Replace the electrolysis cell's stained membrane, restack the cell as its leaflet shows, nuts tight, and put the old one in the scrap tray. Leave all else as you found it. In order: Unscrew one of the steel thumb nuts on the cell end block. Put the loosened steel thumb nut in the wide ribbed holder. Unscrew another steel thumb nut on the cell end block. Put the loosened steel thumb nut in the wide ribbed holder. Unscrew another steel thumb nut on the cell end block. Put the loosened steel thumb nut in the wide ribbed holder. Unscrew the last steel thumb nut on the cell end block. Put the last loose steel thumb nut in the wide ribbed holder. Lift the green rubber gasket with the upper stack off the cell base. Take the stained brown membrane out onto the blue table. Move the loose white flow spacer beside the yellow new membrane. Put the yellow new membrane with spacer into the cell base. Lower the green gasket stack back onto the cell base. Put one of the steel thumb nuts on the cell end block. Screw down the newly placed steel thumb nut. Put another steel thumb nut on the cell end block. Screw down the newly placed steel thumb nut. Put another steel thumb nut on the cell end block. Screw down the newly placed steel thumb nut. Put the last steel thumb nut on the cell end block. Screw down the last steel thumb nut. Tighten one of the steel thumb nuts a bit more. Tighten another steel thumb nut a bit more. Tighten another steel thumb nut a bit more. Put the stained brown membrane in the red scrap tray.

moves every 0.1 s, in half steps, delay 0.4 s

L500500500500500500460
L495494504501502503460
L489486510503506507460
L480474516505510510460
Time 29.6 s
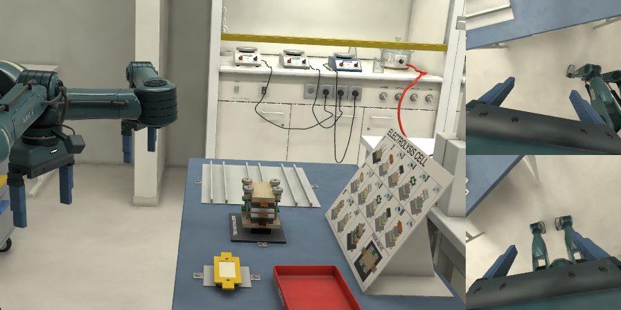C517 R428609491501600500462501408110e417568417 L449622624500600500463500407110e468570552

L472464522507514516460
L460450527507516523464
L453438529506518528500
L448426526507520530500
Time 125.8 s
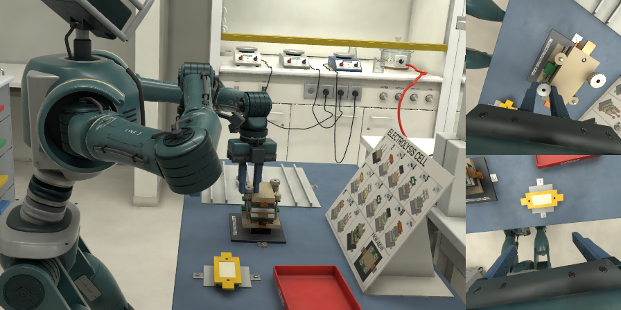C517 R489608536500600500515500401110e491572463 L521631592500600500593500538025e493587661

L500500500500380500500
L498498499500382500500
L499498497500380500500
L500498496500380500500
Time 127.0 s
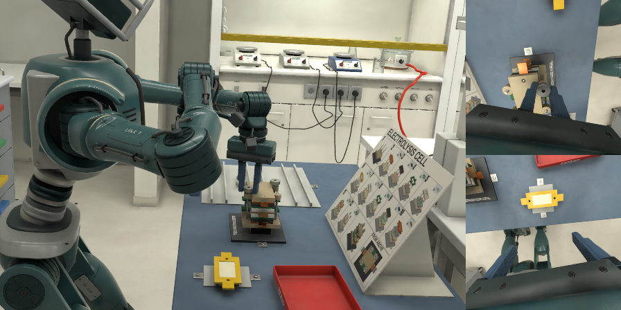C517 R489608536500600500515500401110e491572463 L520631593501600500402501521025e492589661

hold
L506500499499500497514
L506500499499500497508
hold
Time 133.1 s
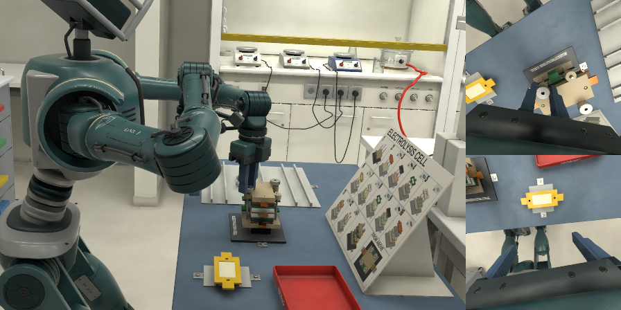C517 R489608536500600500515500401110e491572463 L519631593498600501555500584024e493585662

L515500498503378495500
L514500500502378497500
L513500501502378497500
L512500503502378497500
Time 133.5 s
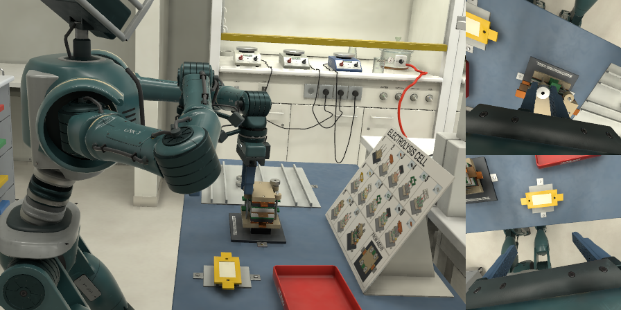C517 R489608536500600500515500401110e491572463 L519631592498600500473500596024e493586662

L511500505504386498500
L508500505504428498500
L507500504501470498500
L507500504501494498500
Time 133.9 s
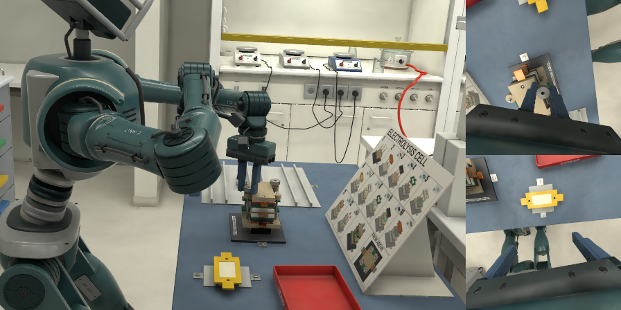C517 R489608536500600500515500401110e491572463 L520631592500600499409500542024e492589661

hold
L506500506501500498515
L506500506501500498509
hold
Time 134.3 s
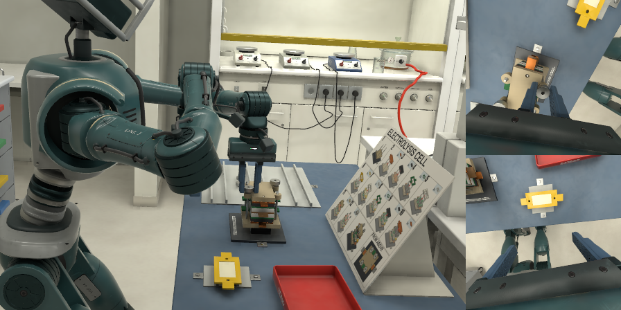C517 R489608536500600500515500401110e491572463 L520631592500600499401500490024e492590661

hold
L498500499500508500500
L500500500500548500500
L500500500500590500500
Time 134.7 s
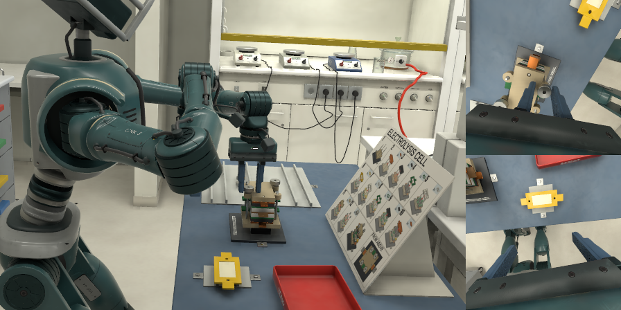C517 R489608536500600500515500401110e491572463 L521631592501600499401501489034e492590661

L500500500500612500500
L500500500500616500500
L500500500498616499500
L500500500498616499500
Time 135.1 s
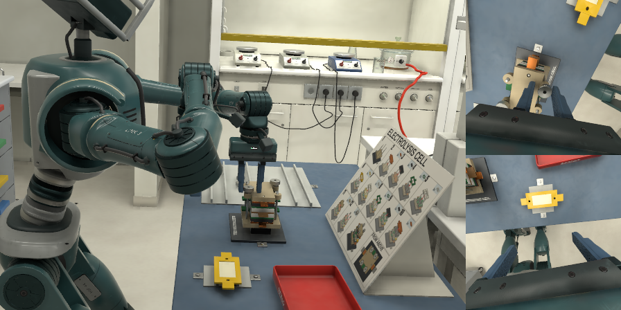C517 R489608536500600500515500401110e491572463 L521631592501600499400501502033e492590661

L500500500500618500500
L500500500500618500500
L501500498500616500500
L500500500500616500500
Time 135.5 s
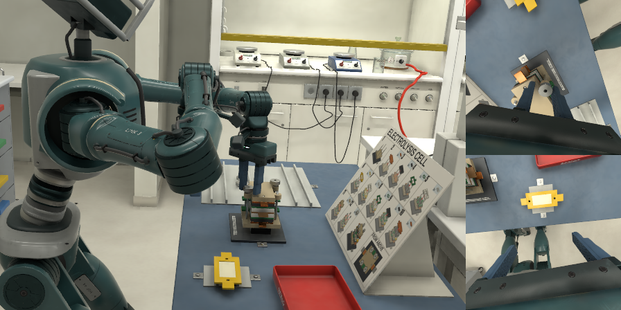C517 R489608536500600500515500401110e491572463 L521631592501600500433501574033e493587662

L500500500499618502500
L500500500499618502500
L500500500500616500500
L500500500498616499500
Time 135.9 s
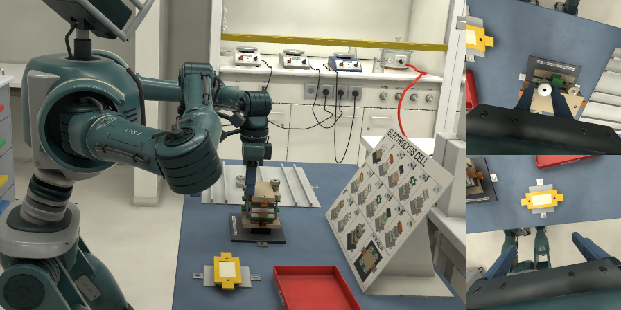C517 R489608536500600500515500401110e491572463 L521631592501600500510500599033e493586662

L500498500498616499500
L502500501500618500500
L500500500500618500500
L500500500499616502500
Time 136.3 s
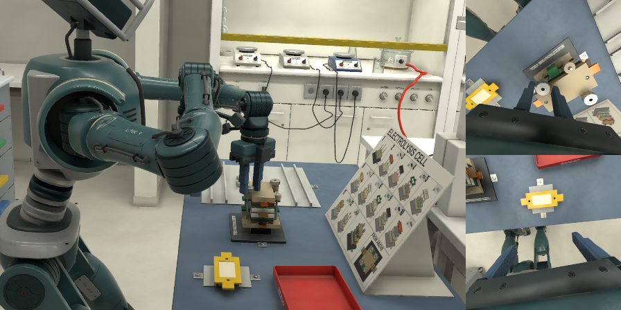C517 R489608536500600500515500401110e491572463 L521631592500600500581499559033e493584662

L502500501500616500500
L500500500500616500500
L500500500500618500500
L500500500500618500500
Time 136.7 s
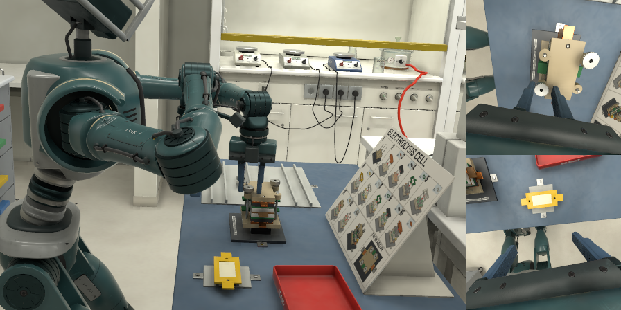C517 R489608536500600500515500401110e491572463 L521631592501600500598499478033e493583662

L500500500500616500500
L500500500500616500500
L500500500499618502500
L500500500499618502500
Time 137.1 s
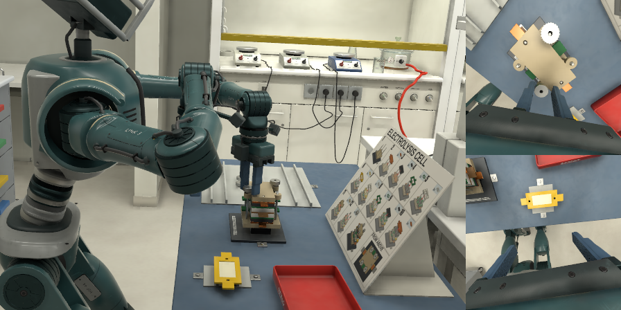C517 R489608536500600500515500401110e491572463 L521631592501600500549500413033e493582662

L500500500500616500500
L500500500500608500500
L500500500500570500500
L500500500500528500500
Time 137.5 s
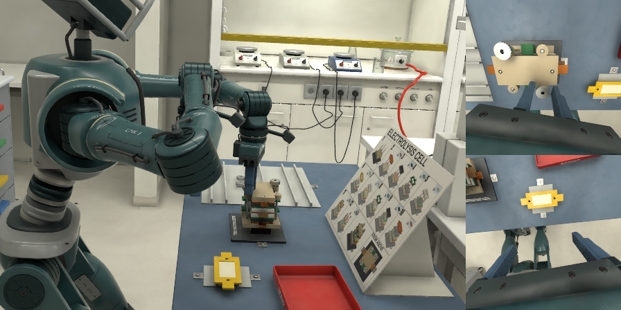C517 R489608536500600500515500401110e491572463 L521631592501600500468500405033e493581662

hold
hold
L500500500500500500467
hold
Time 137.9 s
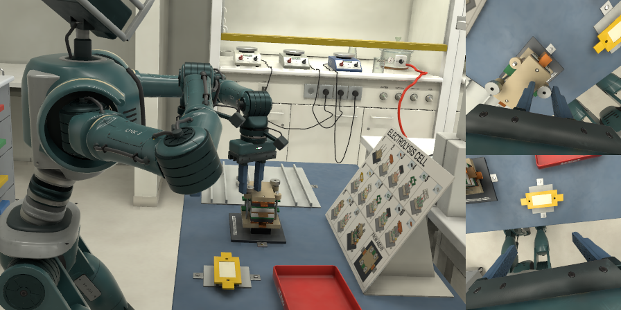C517 R489608536500600500515500401110e491572463 L521631592501600500414501449033e493581662

hold
hold
L503500502501492498500
L503500502501452498500
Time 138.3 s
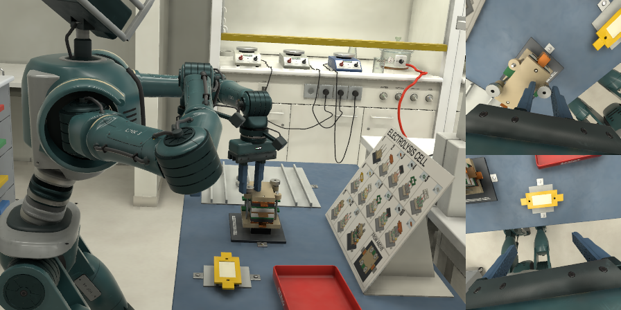C517 R489608536500600500515500401110e491572463 L521631592501600500413500451028e493581662

L503500502500410500500
L503500502500386500500
L503500502501382498500
L503500499501382498500
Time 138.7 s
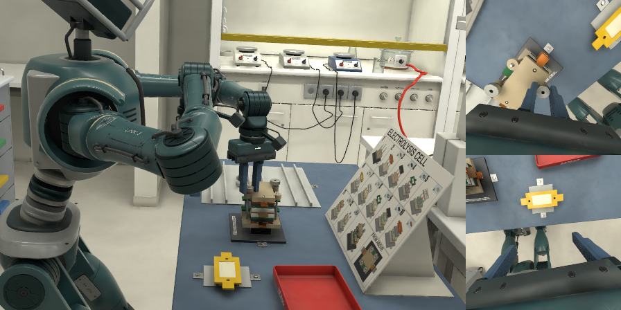C517 R489608536500600500515500401110e491572463 L521631592501600500413501450024e493581662

L503500499500382500500
L501500498500382500500
L502500497500382500500
L500500496501382498500
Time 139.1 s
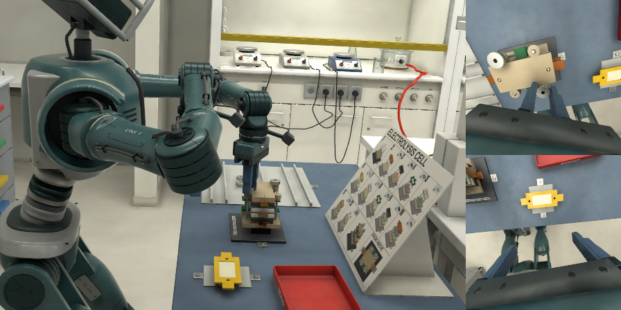C517 R489608536500600500515500401110e491572463 L521631592501600500468500405024e493581662

L502500494501382498500
L502500494500382500500
L503500492498384499500
L505500492498384499500
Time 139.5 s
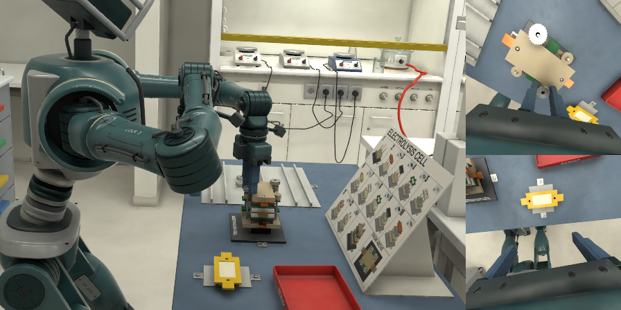C517 R489608536500600500515500401110e491572463 L521631593501600500549500413024e493582663

L505500492498382499500
L508500491499382497500
L508500491499382497500
L510500492499382497500
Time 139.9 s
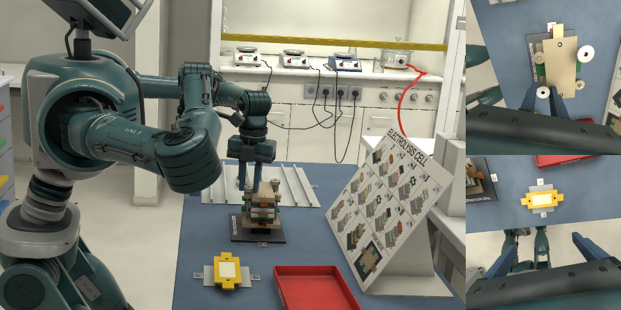C517 R489608536500600500515500401110e491572463 L520631593500600501598500479024e493583663

L510500492499382497500
L511500493499382497500
L511500493500382496500
L512500496500382496500
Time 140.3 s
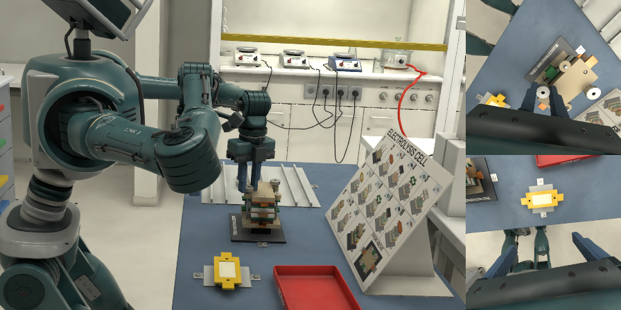C517 R489608536500600500515500401110e491572463 L520631593499600501581500558024e493584662

L512500496500382496500
L513500499500382496500
L513500499502382497500e499512497
L512500500502382497500e499512497
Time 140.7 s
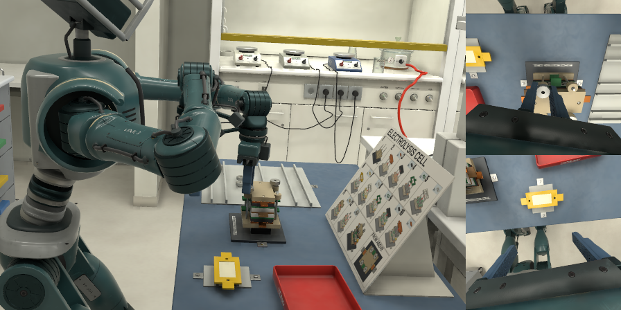C517 R489608536500600500515500401110e491572463 L520631593499600500511500599024e493585662

L512500500502382497500e500510496
L511500502504382498500e500508496
L509500501504390498500
L508500503501428498500
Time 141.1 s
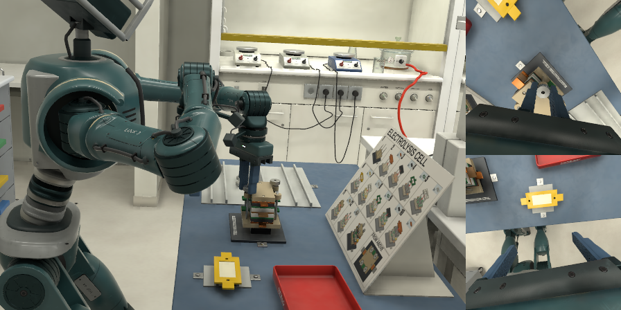C517 R489608536500600500515500401110e491572463 L520631592499600499433500575024e492587662

L506500502501472498500
hold
L506500502
L506500502501500498514
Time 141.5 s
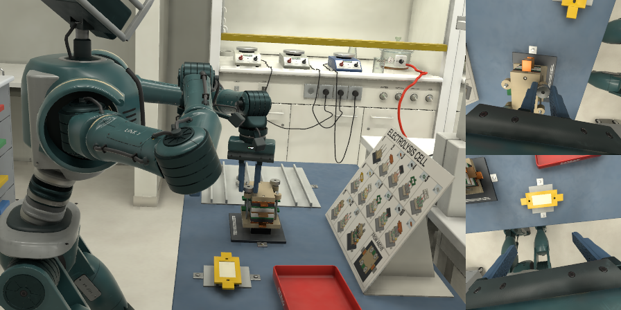C517 R489608536500600500515500401110e491572463 L520630592500600499400500502024e492589661

L506500502501500498509
hold
hold
L500500500500508500500
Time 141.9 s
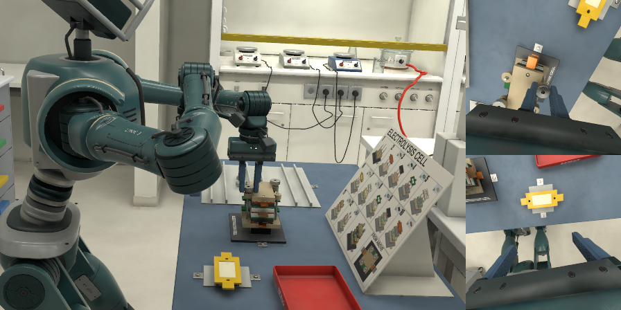C517 R489608536500600500515500401110e491572463 L520630592500600499401500489024e492590661

L500500500500548500500
L500500500500590500500
L499500502500612500500
L500500500500616500500
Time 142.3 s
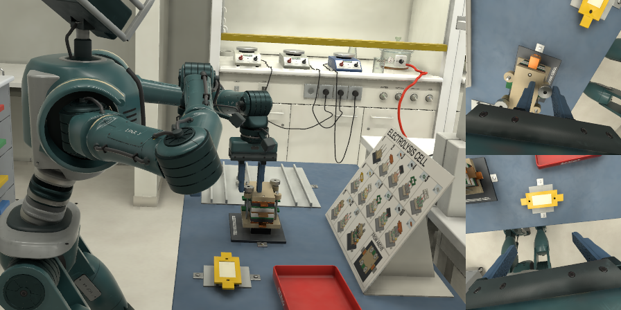C517 R489608536500600500515500401110e491572463 L521630592501600500401501489033e492590661

L500500500497616501500
L500500500499616502500
L502500501500618500500
L500500500500618500500
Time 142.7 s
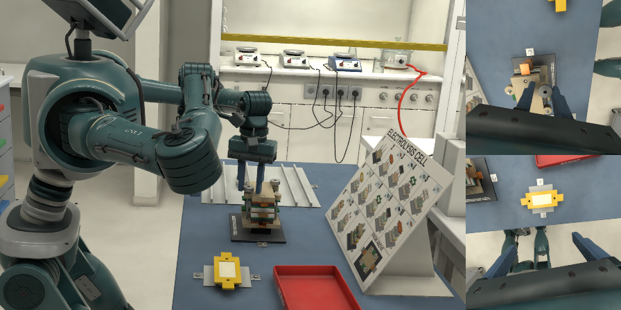C517 R489608536500600500515500401110e491572463 L521631592501600500409501540033e493588661

L500498500498616499500
L500500500498616499500
L500500500500618500500
L500500500500618500500
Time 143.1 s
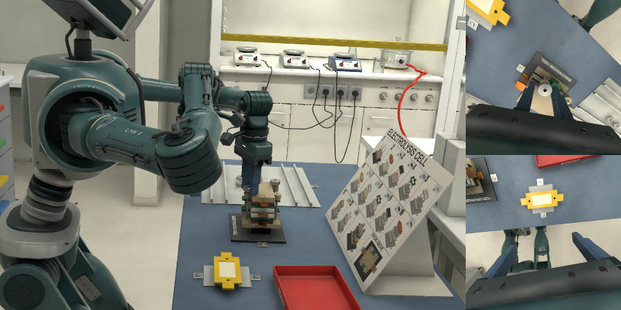C517 R489608536500600500515500401110e491572463 L521631592500600500469500595033e493586661

L500500500499616502500
L500500500499616502500
L500500500500616500500
L500500500498618499500
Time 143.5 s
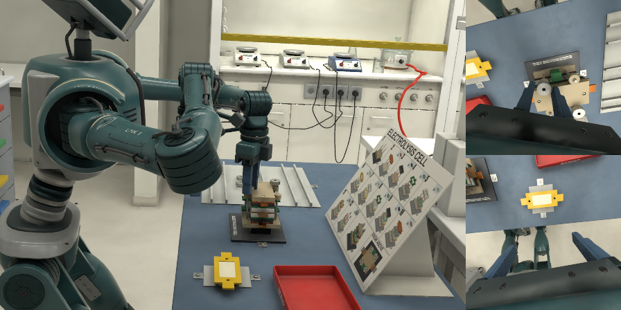C517 R489608536500600500515500401110e491572463 L521631592501600500550500586033e493585662

L500500500500618500500
L502500501500618500500
L500500500500616500500
L502500501500616500500
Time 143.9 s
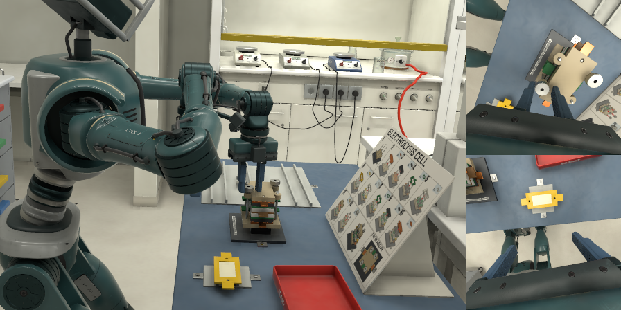C517 R489608536500600500515500401110e491572463 L521630592500600500598500521033e493584662

L500500500499616502500
L500500500499618502500
L500500500500618500500
L500500500500616500500
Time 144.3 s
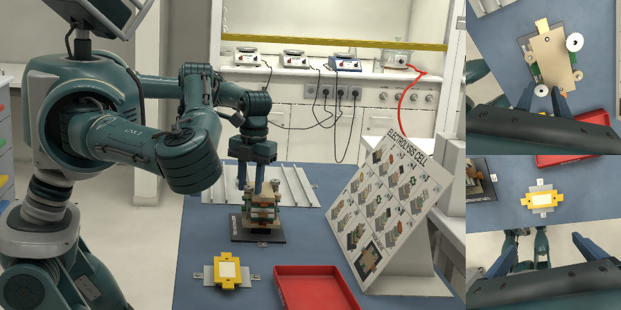C517 R489608536500600500515500401110e491572463 L521631592501600500580499441033e493582662

L500500500500616500500
L500500500500616500500
L500500500500618500500
L500500500500610500500
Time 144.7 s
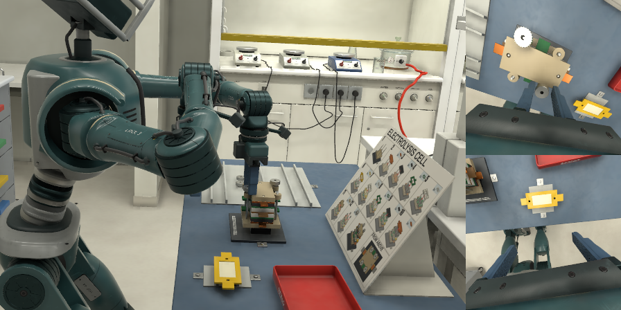C517 R489608536500600500515500401110e491572463 L521631592501600500509500400033e493582662

L500500500500570500500
hold
L500500500500504500500
hold
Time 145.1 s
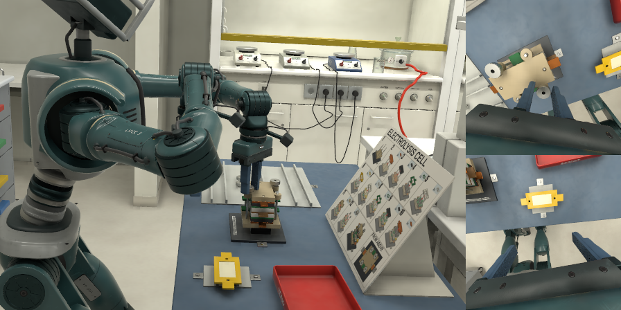C517 R489608536500600500515500401110e491572463 L521631592501600500432501427033e493581662

hold
L500500500500500500467
hold
hold
hold
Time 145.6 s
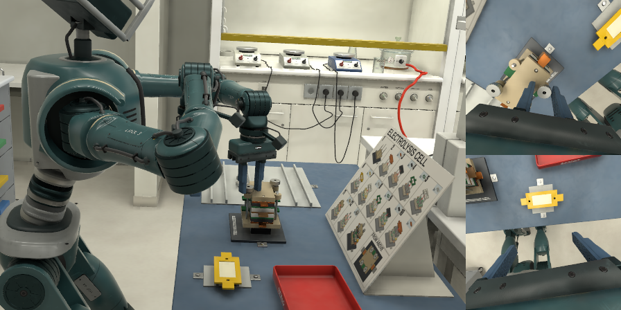C517 R489608536500600500515500401110e491572463 L521631592501600500413501451033e493581662

L503500502500492500500
L503500502500452500500
L503500502500410500500
L503500502500386500500
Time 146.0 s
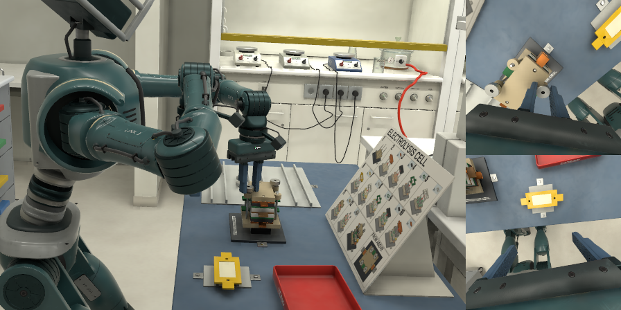C517 R489608536500600500515500401110e491572463 L521631592501600500413501451025e493581662

L503500502500382500500
L503500499500382500500
L503500499500384500500
L501500498500382500500
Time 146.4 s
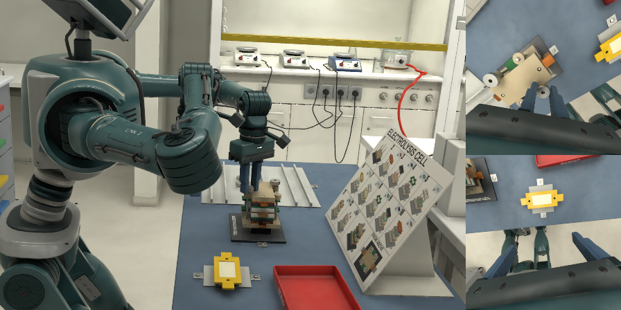C517 R489608536500600500515500401110e491572463 L521631592501600500432500427025e493581662

L502500497502382501500
L502500497502382501500
L502500494500384500500
L503500495501384498500
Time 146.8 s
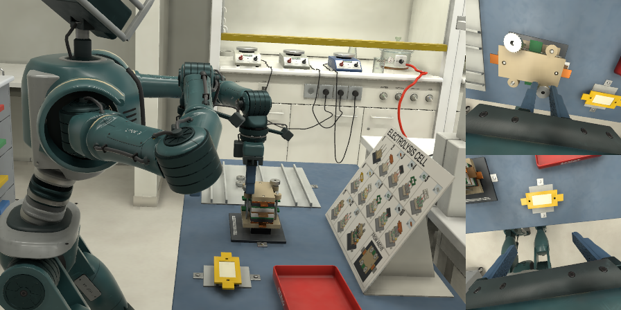C517 R489608536500600500515500401110e491572463 L521630593501600500509500400025e493582663

L504500493501382498500
L505500492499382497500
L505500492498382499500
L508500491499384497500
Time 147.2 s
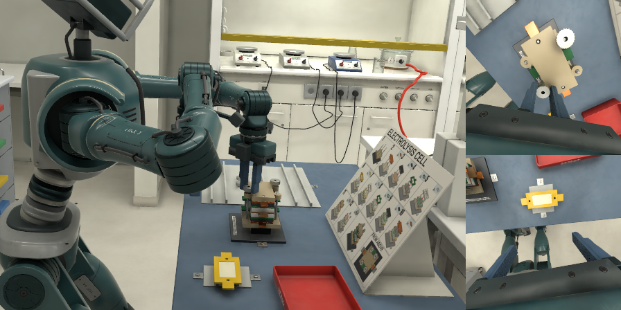C517 R489608536500600500515500401110e491572463 L521630593500600500581500441025e493582663

L508500491499382497500
L510500492498382496500
L509500494498382496500
L510500495500382496500
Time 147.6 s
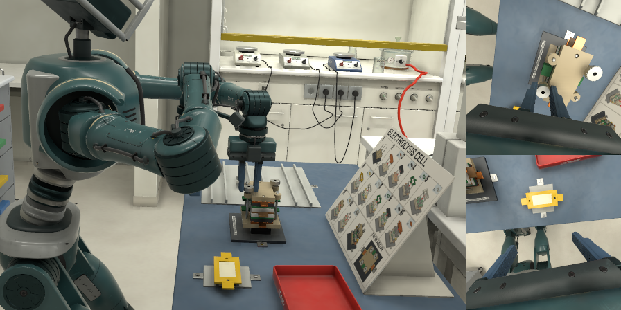C517 R489608536500600500515500401110e491572463 L520630593500600501598500520025e493583662

L510500495500382496500
L510500495500382496500
L509500496500384496500
L511500497502384497500
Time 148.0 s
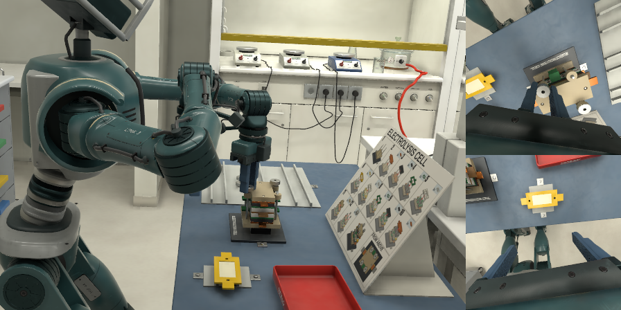C517 R489608536500600500515500401110e491572463 L520630593499600500550500586024e493584662

L511500497501382498500
L510500499501382498500
L510500499501382498500e499512497
L510500499502382497500e499512497
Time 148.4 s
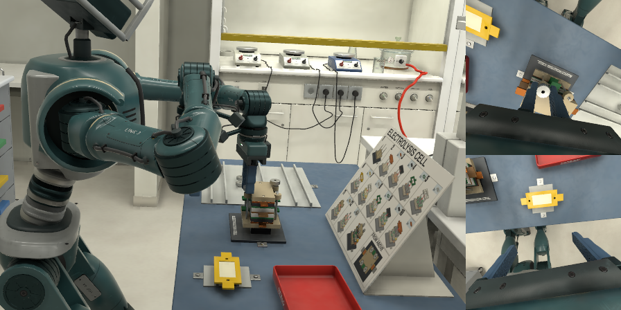C517 R489608536500600500515500401110e491572463 L520630593500600500469500595024e493586662

L509500501501390498500e499510497
L507500500501428498500e500506496
hold
hold
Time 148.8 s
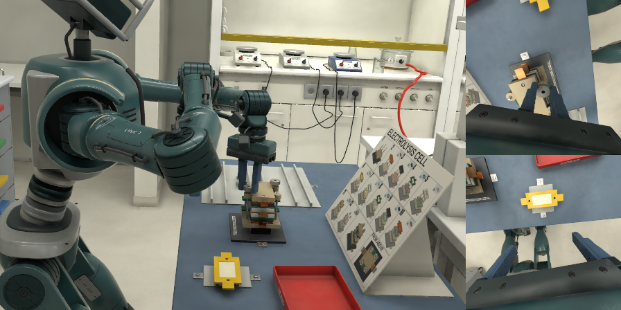C517 R489608536500600500515500401110e491572463 L520630592500600499409500541024e492588662

hold
L507500500501500498515
L507500500501500498509
hold
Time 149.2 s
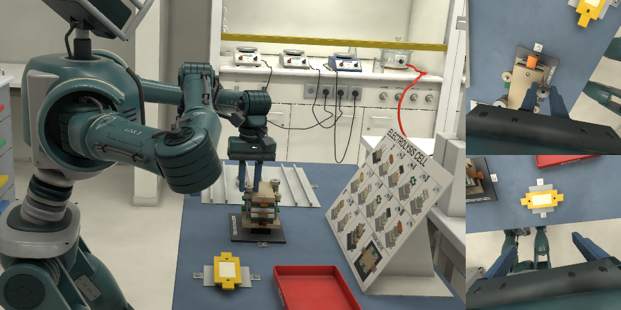C517 R489608536500600500515500401110e491572463 L520630592500600499401500489024e492589661

hold
L500500500500526500500
L500500500500570500500
L500500500500602500500
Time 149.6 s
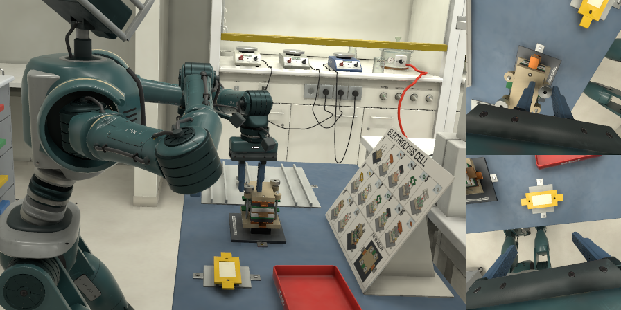C517 R490608536500600500515500401110e491572463 L521630592501600500401501489033e493589661

L499500502498612499500
L502500501497614501500
L500500500499616502500
L500500500500616500500
